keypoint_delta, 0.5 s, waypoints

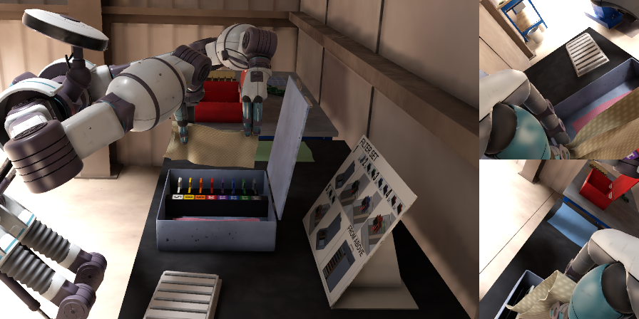R -141 456 1442, 0 100 -1, -4 1 100, 0, tips 21 54 150, 27 71 155, 6 67 152. L 42 426 1446, -1 100 0, -2 0 100, 0, tips 21 -51 151, 29 -69 154, 6 -67 152. Base. Camera 1535, 1 34 94, 100 -3 0

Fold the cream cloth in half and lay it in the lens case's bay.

R505501416499500499499500499t504522490i501478491m500494497 L504502416501500498501500498t504474488i500519492m500505497
